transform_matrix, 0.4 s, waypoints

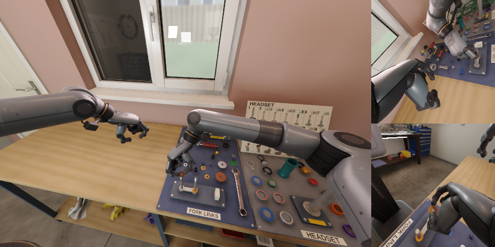R 406 72 131, -41 -22 -89, -27 96 -11, 8, tips 16 28 108, 25 62 109, 6 45 64, -13 42 57. L 470 266 232, 0 -1 -100, -73 68 -1, 13, tips 17 -25 108, 26 -67 109, 6 -44 75, -13 -40 67. Base. Camera 137 13 569, 81 12 -58, 15 -99 0
right matrix: -0.871 -0.272 -0.410 0.406 -0.197 0.956 -0.216 0.072 0.451 -0.108 -0.886 0.131; gripper: 0.008; thumb: 0.016 0.028 0.108; index: 0.025 0.062 0.109; middle: 0.006 0.045 0.064; ring: -0.013 0.042 0.057
left matrix: -0.684 -0.729 0.003 0.470 -0.729 0.684 -0.010 0.266 0.005 -0.009 -1.000 0.232; gripper: 0.013; thumb: 0.017 -0.025 0.108; index: 0.026 -0.067 0.109; middle: 0.006 -0.044 0.075; ring: -0.013 -0.040 0.067
base: 0.000 0.000 0.000

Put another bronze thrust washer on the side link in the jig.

right matrix: -0.871 -0.272 -0.410 0.405 -0.197 0.956 -0.217 0.072 0.451 -0.108 -0.886 0.081; gripper: 0.000; thumb: 0.018 0.035 0.105; index: 0.025 0.056 0.106
left matrix: -0.684 -0.729 0.003 0.469 -0.729 0.684 -0.010 0.266 0.005 -0.009 -1.000 0.232
